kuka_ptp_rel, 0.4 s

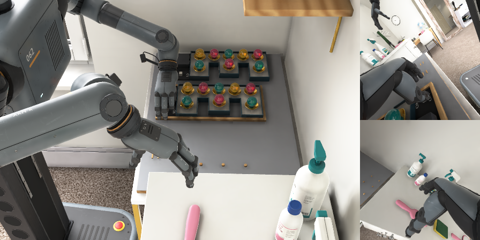R joints 71 111 -58 131 -93 61 -134, 449 -240 1161, -1 -1 -100, 100 1 -1, 96, tips 17 -13 122, 29 106 123, 6 107 125, -18 107 121. L joints -19 54 -9 115 102 -64 -83, 342 241 827, 4 -30 -95, -10 95 -30, 39, tips 19 -19 124, 26 -75 125, 6 -74 125, -13 -40 67. Torso joints 730. Camera 585 -766 1850, -13 68 -72, 99 15 -3

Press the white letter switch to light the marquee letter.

R: PTP_REL {A1 -0.01, A2 -0.09, A3 -0.01, A4 -0.08, A5 -0.03, A6 0.03, A7 -0.01}
L: PTP_REL {A1 2.22, A2 -0.43, A3 -0.58, A4 -1.79, A5 0.08, A6 -0.74, A7 0.23}
L: GRIP(38.6)
L: SET_thumb({thumb_x -1.9, thumb_y -0.7, thumb_z -0.9})
